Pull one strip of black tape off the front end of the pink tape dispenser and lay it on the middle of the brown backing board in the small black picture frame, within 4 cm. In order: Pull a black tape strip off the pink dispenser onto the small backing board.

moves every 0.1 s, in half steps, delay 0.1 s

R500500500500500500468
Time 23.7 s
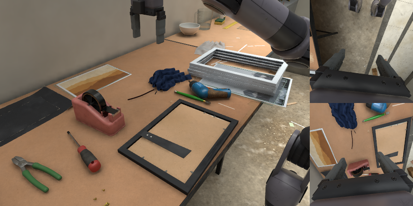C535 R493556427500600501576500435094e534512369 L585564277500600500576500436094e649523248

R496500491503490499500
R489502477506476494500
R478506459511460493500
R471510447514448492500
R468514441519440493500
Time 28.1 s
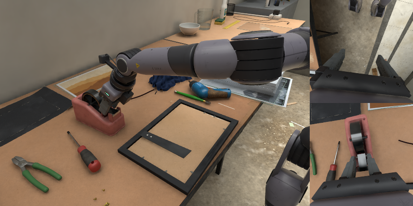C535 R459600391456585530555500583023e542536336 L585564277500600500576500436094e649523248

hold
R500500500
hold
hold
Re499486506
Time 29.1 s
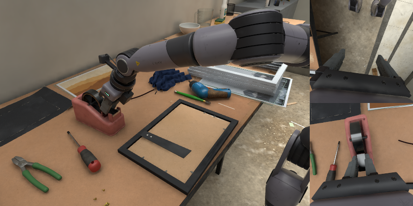C535 R459600391456585530555500583024e541527340 L585564277499600500576500436094e649523248

R499494497
R503488499
R507478497
R514468492
R527462486
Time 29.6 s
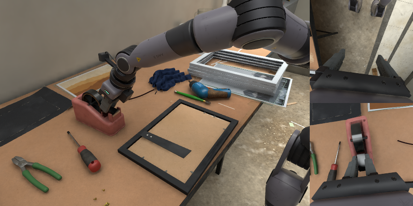C535 R460596390456585530555500583024e543520342 L585564277500600500576500436094e649523248

R543462484
R566466480
R587474480
R599488481
R599500483
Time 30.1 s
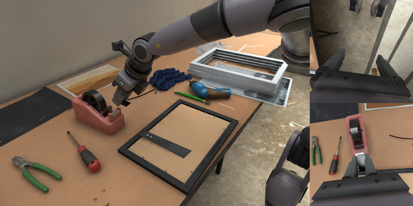C535 R475588386455584529555500583024e558509335 L585564277500600500576500436094e649523248

R600512486e566452496
R599520488e560452506
R597530487
R593540489
R585552491
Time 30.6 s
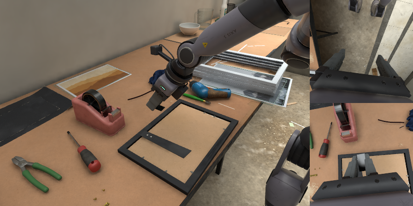C535 R501593381456585530556500583024e572497337 L585564277500600500576500436094e649523248

R575560492e458444603
R549552492500498500500e458480561
R524538491499498502500e477518491
R518534494e494536452
R515534498e496542446
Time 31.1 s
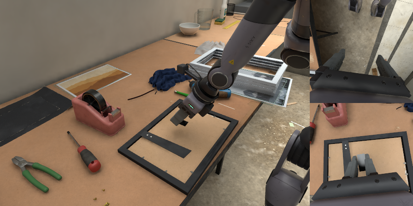C535 R515605379456585530555500583024e566494345 L585564277500600500576500436094e649523248

R512538500e494546449
R508536498498500499500e491544457
R504530498e490534470
R501518498e492520486
Re496508495
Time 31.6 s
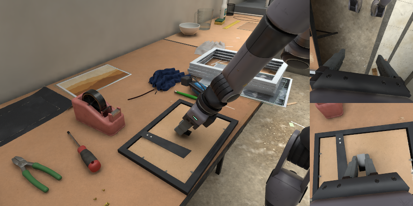C535 R517614379456585530555500583024e564503336 L585564277500600500576500436094e649523248

hold
hold
hold
R500502500
R500504500
R500508500
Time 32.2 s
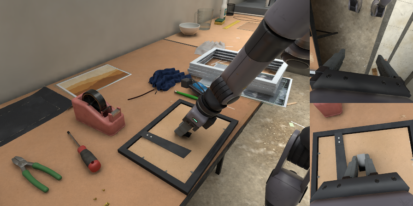C535 R517614379456585529555500583024e563504336 L585564277500600500576500436094e649523248

R500510500e496512491
R500510500e498514487
R500510500e497514489
R500500500e498498503
hold
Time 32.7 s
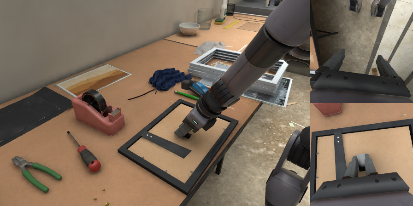C535 R517615379455585530555500583024e563506334 L585564277499600500576500436094e649523248

hold
hold
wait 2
R500500500500500500518
hold
hold
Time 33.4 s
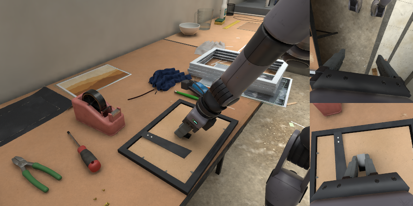C535 R517615379456585529555500583024e563505335 L585564277500600500576500436094e649523248

hold
R500496500
R499482502
R499462502500500500540
R500438500500500500540
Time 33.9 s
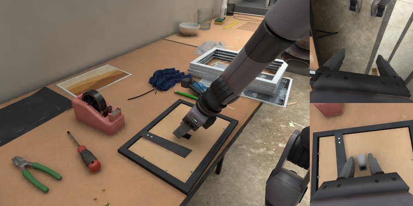C535 R517613379456585529555500583056e564504335 L585564277500600500576500436094e649523248

R502422501500500500523
R501418503
R499428502
R499448502
R499468502
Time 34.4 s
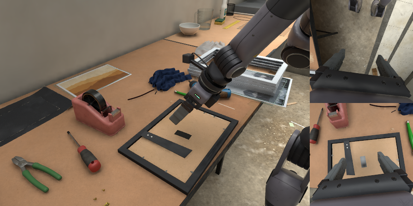C535 R517594379456585529555500583094e580487346 L585564277500600500576500436094e649523248

hold
hold
hold
hold
hold
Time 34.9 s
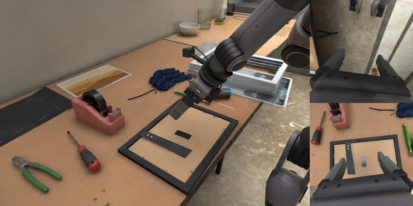C535 R517592379456585529555500583094e581486347 L585564277500600500576500436094e649523248

hold
hold
hold
hold
hold
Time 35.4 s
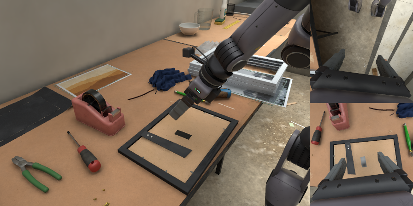C535 R517592379456585529555500583094e581487347 L585564277500600500576500436094e649523248

done
